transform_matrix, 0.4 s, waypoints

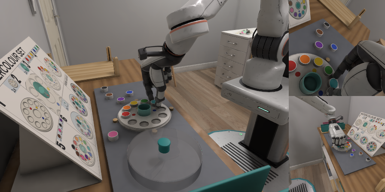R 592 -55 45, -1 0 -100, -6 -100 0, 13, tips 21 42 176, 22 89 178, 9 64 89, -15 61 79, -31 60 72. Camera 895 443 367, -42 -78 -47, -87 49 -4
matrix: 0.998 -0.061 -0.005 0.592 -0.061 -0.998 0.000 -0.055 -0.005 0.001 -1.000 0.045; gripper: 0.013; thumb: 0.021 0.042 0.176; index: 0.022 0.089 0.178; middle: 0.009 0.064 0.089; ring: -0.015 0.061 0.079; little: -0.031 0.060 0.072

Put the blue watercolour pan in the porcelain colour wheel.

matrix: 0.998 -0.062 -0.004 0.593 -0.062 -0.998 -0.001 -0.054 -0.004 0.001 -1.000 0.045; gripper: 0.026; thumb: 0.021 0.034 0.176; index: 0.022 0.098 0.178; middle: 0.009 0.064 0.095; ring: -0.015 0.059 0.085; little: -0.031 0.058 0.077
